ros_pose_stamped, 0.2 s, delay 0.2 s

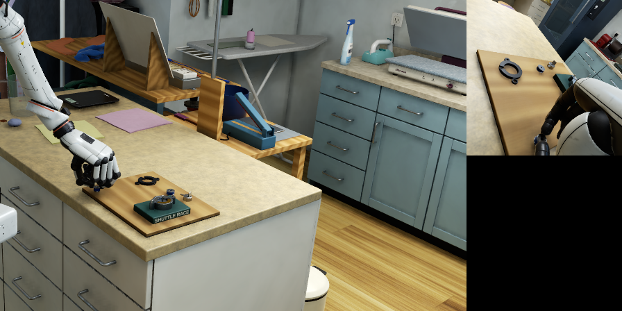R 515 -100 26, 3 -6 -100, 31 -95 7, 3, tips 24 48 155, 26 82 157, 9 61 97, -14 57 87, -30 57 78. Base. Camera -927 -1169 862, 85 38 -36, 44 -89 10
pose: {position: {x: 0.5153, y: -0.1004, z: 0.0259}, orientation: {x: 0.987, y: 0.158, z: 0.008, w: 0.034}}
gripper: {position: 0.0025}
thumb: {thumb_x: 0.0242, thumb_y: 0.0476, thumb_z: 0.1548}
index: {index_x: 0.0259, index_y: 0.0815, index_z: 0.1572}
middle: {middle_x: 0.0094, middle_y: 0.0613, middle_z: 0.0968}
ring: {ring_x: -0.0139, ring_y: 0.0570, ring_z: 0.0866}
little: {little_x: -0.0298, little_y: 0.0569, little_z: 0.0779}
base: {forward: 0.0000, left: 0.0000, turn_left: 0.000}

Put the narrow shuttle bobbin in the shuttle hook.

pose: {position: {x: 0.5153, y: -0.1006, z: 0.0306}, orientation: {x: 0.987, y: 0.158, z: 0.008, w: 0.034}}
gripper: {position: 0.0000}
thumb: {thumb_x: 0.0244, thumb_y: 0.0505, thumb_z: 0.1534}
index: {index_x: 0.0257, index_y: 0.0787, index_z: 0.1556}
middle: {middle_x: 0.0094, middle_y: 0.0626, middle_z: 0.0942}
ring: {ring_x: -0.0148, ring_y: 0.0597, ring_z: 0.0832}
little: {little_x: -0.0298, little_y: 0.0575, little_z: 0.0765}
base: {forward: 0.0000, left: 0.0001, turn_left: 0.000}
